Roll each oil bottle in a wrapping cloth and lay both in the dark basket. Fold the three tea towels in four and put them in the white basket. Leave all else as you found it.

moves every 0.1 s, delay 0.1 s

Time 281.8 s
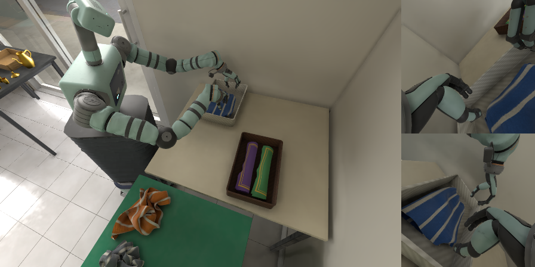C553 R520679440518598499549491587039t513513604i518565605m503566605e455650366 L538679479513599500405513530034t513484604i518437605m503438605e446662514

R483480489502506500500 L490480494
R494493496 L496493498
hold
hold
L499498500
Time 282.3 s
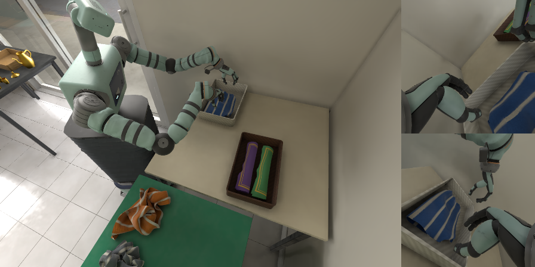C553 R514672436519598500555489583039t513513604i518565605m503566605e453650358 L535673477516599500406515532034t513484604i518437605m503438605e445662515

hold
R498497500 L498497499
R498497500 L498497500
hold
hold
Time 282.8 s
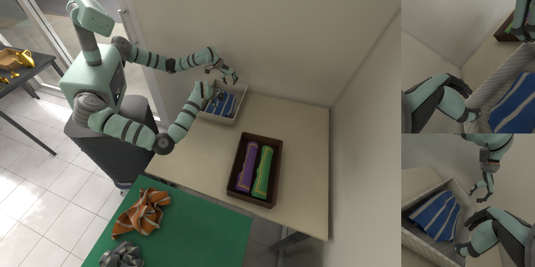C553 R514672436519598500555489583039t513513604i518565605m503566605e453649358 L534672477516599500406515532034t513484604i518437605m503438605e445662515

hold
L489505511500500504500t500497500i500504500m500504500
L479511523500500508500t500495500i500503500m500501500
L477514525501500510500t500499500i500501500m500501500
L480517522501500510500t500498500i500501500m500501500
L485519516501499510500t501491498i500506499m500504499
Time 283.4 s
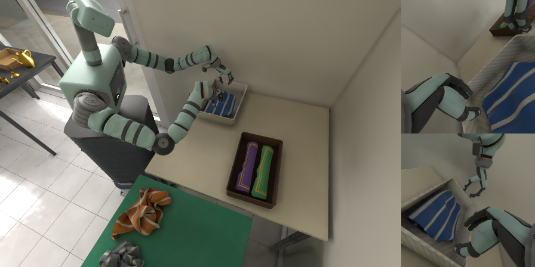C553 R514672436519598500555489583039t513513604i518565605m503566605e453649358 L527677485506600501405506532029t513481604i518440605m503439605e442664520

L490521511501499510500t500498500i500501500m500501500
L494525507t500491498i500506499m500503499
L496529504500500502500t499504501i500498501m500499501
L496530502
L497527502
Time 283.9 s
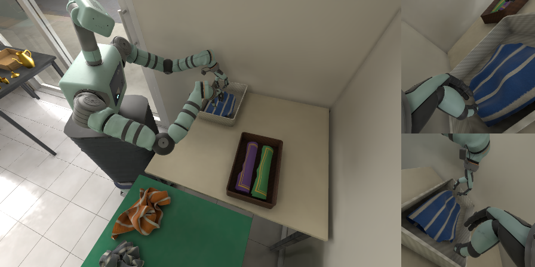C553 R514672436519598500555489583039t513513604i518565605m503566605e453649358 L522691491493600502405493531019t513474603i518444605m503442605e438668522

L498520501i500499500
L499512500
L499505499
L499498499
L499488499
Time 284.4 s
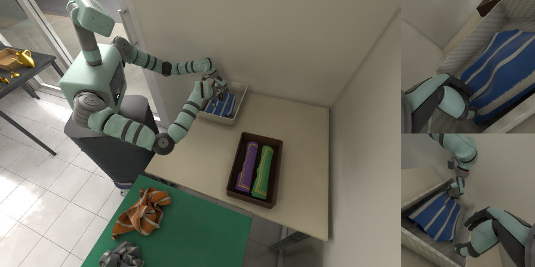C553 R514672436519598500555489583039t513513604i518565605m503566605e453649358 L522701492493600502405493531026t512480605i518441605m503441605e435671522

L499477499
L500468498
L500463496500501500500
L500464493499506498500
L500468489498512495500
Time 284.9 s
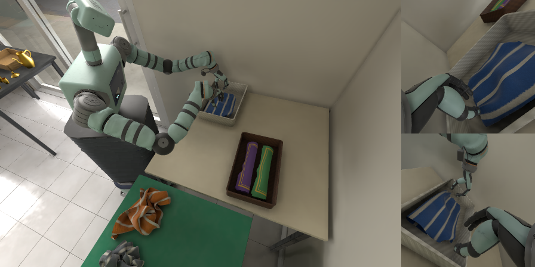C553 R514672436519598500555489583039t513513604i518565605m503566605e453649358 L522689491494600502405493532026t512480605i518441605m503441606e438667522

L500471484497515494500
L500471479496515494500
L500472474496515494500e510494489
L500475472497514494500
L500485481498509496500
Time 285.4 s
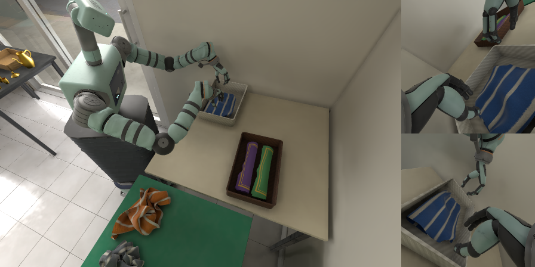C553 R514672436519598500555489583039t513513604i518565605m503566605e453650358 L523673481504600496417505555026t512480605i518441605m503441606e442663521

hold
hold
hold
hold
hold
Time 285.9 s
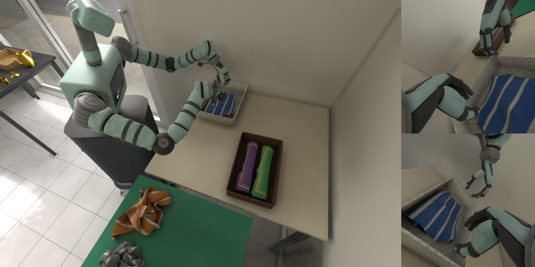C553 R514672436519598500555489583039t513513604i518565605m503566605e453650358 L523670476507600494422509561026t512480605i518441605m503441606e444662519

L499499500
hold
L499499500
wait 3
B499500495
B496499486
B493498475
B491497466
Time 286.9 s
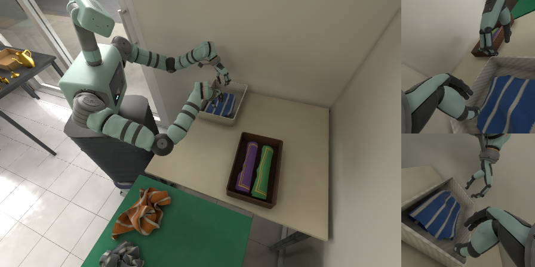C553 R514672433519598500556490582039t513513604i518565605m503566605e451650356 L524670473507600494423509563026t512480605i518441605m503441606e445662517

B489496457
B487496448
B485495441
B483495435
B481495429
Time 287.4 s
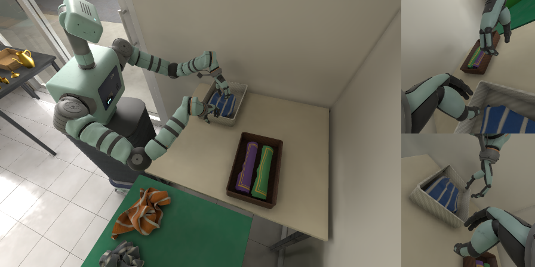C553 R504672405518598496570489571039t513513604i518565605m503566605e429650340 L521670442506600493435509575026t512480605i518441605m503441606e451662500

B480495425
B480494423
B479494421
B479494421
B480494423
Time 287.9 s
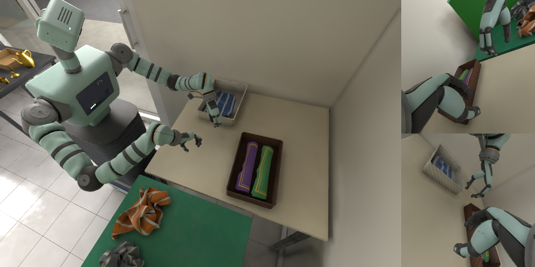C553 R478672364517598492587489548039t513513604i518565605m503566605e387650323 L505670395503600492459509591026t512480605i518441605m503441606e454662470

B481495425
B481495429
B483495435
B485495441
B487496448
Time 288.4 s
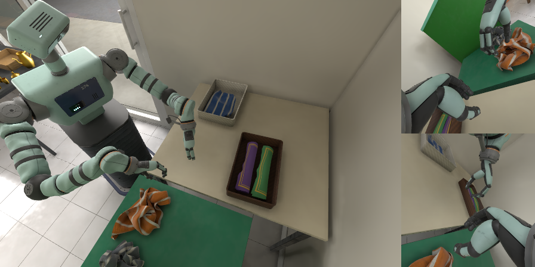C553 R442672332514598487597489522039t513513604i518565605m503566605e344650318 L477670355501600491486509599026t512480605i518441605m503441606e449662441

B488497457
B491497466
B494498476
R500499501 B496499486
hold
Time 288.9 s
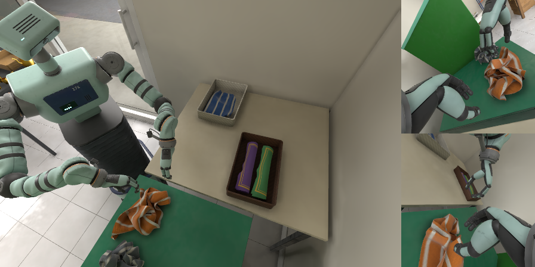C553 R419672320512598485599489507039t513513604i518565605m503566605e321650321 L457670337500600491501509600026t512480605i518441605m503441606e443662426

hold
R492499490506504499500t500501500i500499500m500499500 L497499496499501501500t500501500 B500500500
R483499478513509498500t500505500i500495500m500495500 L494499491498502502500i500499500m500499500
R479499474515511497500m500495500 L492498489497502502500
R480500475515511497500t500504500i500495500m500495500 L492498489497502501500
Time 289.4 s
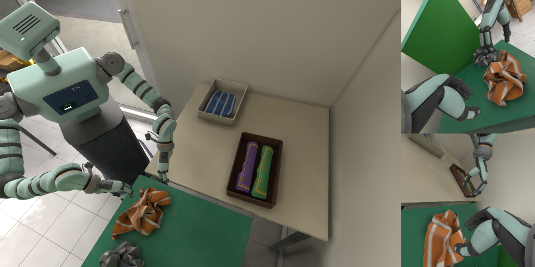C553 R415672315512599494599488498037t513515604i518564605m503564605e315650320 L455670334498599490504510599027t512480605i518441605m503441606e441662424

R482501477515510498500t500504500i500496500m500495500 L493499490497502501500
R484501478516510497500 L494500490497503502500
R484502478515511497500i500497500m500499500 L494501490497503503500
R484502478515511498500t501513497i499490498m500495499 L493501490497502502500
R486503480515510498500t500501500i500498500m500499500 L493500491497502502500
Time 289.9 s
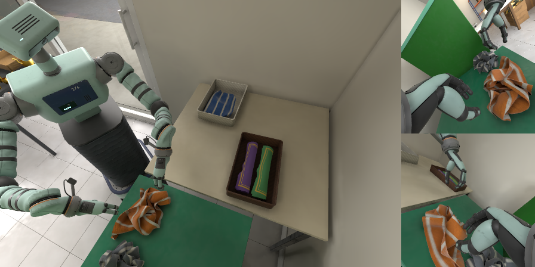C553 R405673303519596520596486475025t513520604i518557605m503557605e306652319 L451671327493599485508516598028t512481605i518440605m503440606e439662420

R487503480515510497500i500502500 L493501492497502502500
R487504481515511497500m500502500 L494501491497502502500
R488504482515511498500 L494502491497502502500
R490504483515511498500m500501500 L493502492497502502500
R491505484514510497500 L494502492497502502500
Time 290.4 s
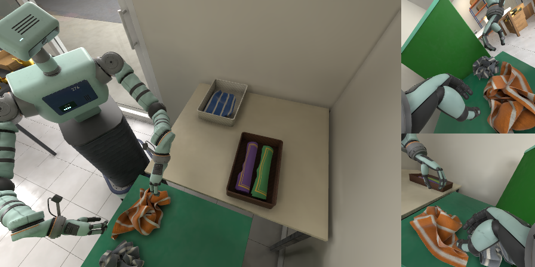C553 R398676292530586542588493453022t513521604i518556605m503557605e301653319 L447672321489597480511521597028t512481605i518440605m503440606e436662417

R492508484511508497500 L494503492497502502500
R492511484508507496500 L493504493497502503500
R492515485506506496500 L493507493497502503500
R493518485506506496500 L493508493496502503500
R494519486506506496500 L494509493496501503500
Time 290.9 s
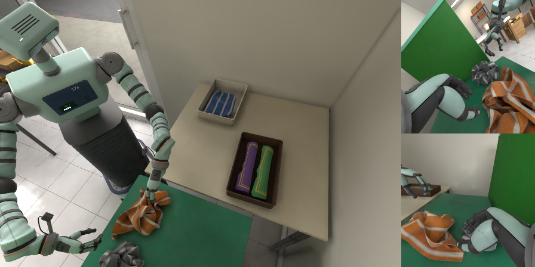C553 R394681283543573553579498439023t513521604i518557605m503557605e301656321 L444676316483596476514527595028t512481605i518440605m503440606e434662414

R495520489506506496500 L494511494497501503500
R496519492506507496500 L494511494497502503500
R498517496506506496500 L495511495497502502500
R501513500 L495510496498501501500
R505510506501501499500 L495511497
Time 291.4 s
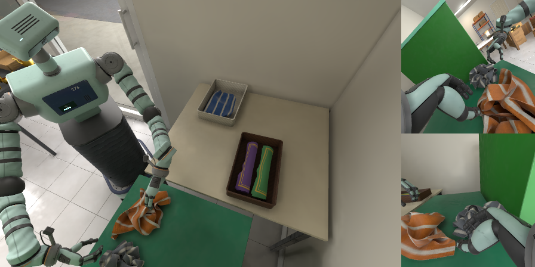C553 R392692276554562556572500430023t513521604i518557605m503557605e304661324 L441682312477593471515533593028t512481605i518440605m503440606e430664413

R508508511500501500500 L496511497
R510507513 L497510498
R507503509 L498505499
L499501501
hold
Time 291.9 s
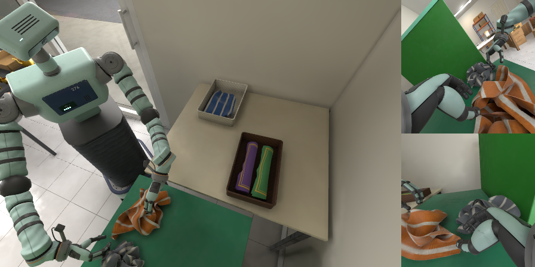C553 R396698280556562556571500429023t513521604i518557605m503557605e306664326 L439688310477593470515534593028t512481605i518440605m503440606e428665411

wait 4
L500497502
hold
hold
hold
R502502505 L498503500
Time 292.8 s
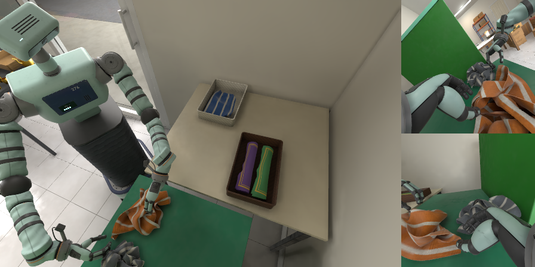C553 R397698280556562556571500429023t513521604i518557605m503557605e306664326 L439688310477593470515534593028t512481605i518440605m503440606e428665411

R505505508 L497507498
R507506509 L497509498e500497497
R507506509 L497508498e501496498
R507506509 L497508498
R507505508 L497508498
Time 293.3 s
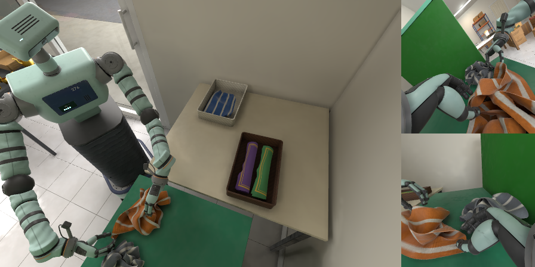C553 R399701283555562556571500429023t513521604i518557605m503557605e307666328 L438693308477593470515534593028t512481605i518440605m503440606e428665411

R504502506
hold
R499498502 L499498502
hold
hold
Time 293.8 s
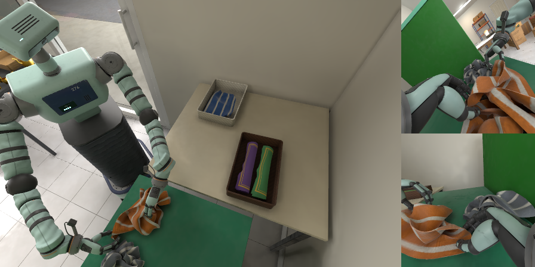C553 R401703285556562556571500429023t513521604i518557605m503557605e309667329 L437695308477593470515534593028t512481605i518440605m503440606e427664410

hold
Rt500504500i500496500m500496500 Lt501495500i500505500m500505500
R499498502t500505500m500495500 Lm500506500
Ri500496500m500495500 Lt500495500i500506500m500506500
R498498502t500504500i500495500m500495500 Lt500496500i500506500m500506500
Rt500504500m500495500 Lt500496500i500506500m500506500
R498498502t500504500i500495500m500495500 Lt500496500i500506500m500506500
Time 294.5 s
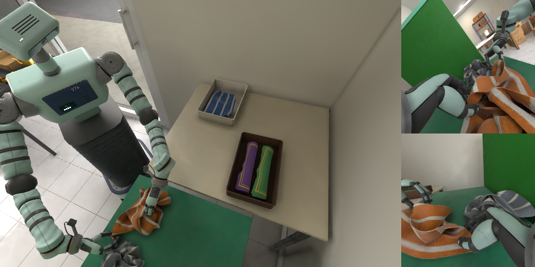C553 R401703286556562556571500429013t513526604i518552605m503552605e308667329 L437695308477593470515534593016t513475605i518447606m503447606e427664410

R498498503t500504500i500495500m500495500 Lt500495500i500506500m500506500
Rt500504500i500495500m500495500 Lt500495500i500506500m500506500
R499498502t500504500i500495500m500495500 Lt500495500i500506500m500506500
R499498502t500504500i500495500m500495500 Lt500495500i500507499m500506499
Rt500505500i500494499m500494500 Lt500495500i500507498m500506499
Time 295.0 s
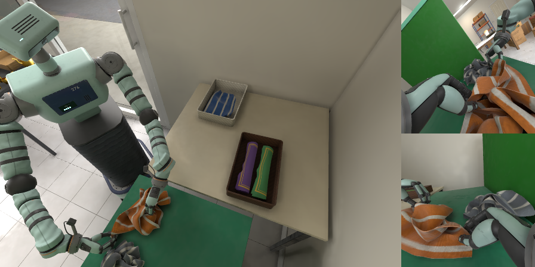C553 R401703286556562556571500429001t513531605i518545606m503544606e307667329 L437695308477593470515534593001t513469605i518455606m503456606e427664410

Rt500507499i500493498 Lt500493499
Rt500511497i499493498m500496498 Lt500492497i499505498m500503498
R499498502t502524490i498484493m501491494 Lt501483494i498510496m501506497
Rt502525490 Lt502475490i498515493m501508495
Lt503473489i498515492m501509495
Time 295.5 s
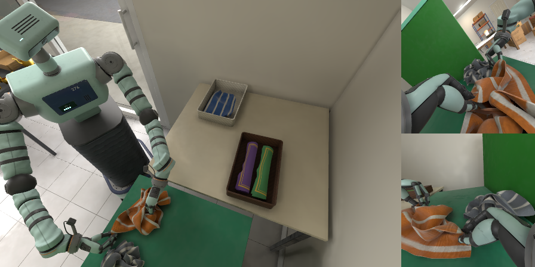C553 R400703286556562556571500429000t513530606i518543606m503542607e307668329 L437695308477593470515534593000t512470606i518459605m503459606e427664410

Rm502490495
Lm501508496
Li498516492
hold
hold
